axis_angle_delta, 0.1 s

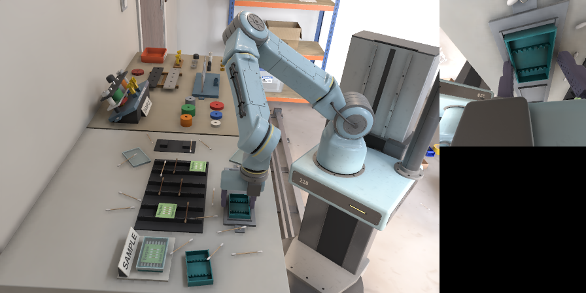R 478 -51 28, 1 -1 -100, 65 -76 1, 60. Camera 1060 328 639, -64 -54 -54, -67 74 5

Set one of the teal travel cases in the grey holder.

position: 0.0 0.1 0.2; gripper: 6.6
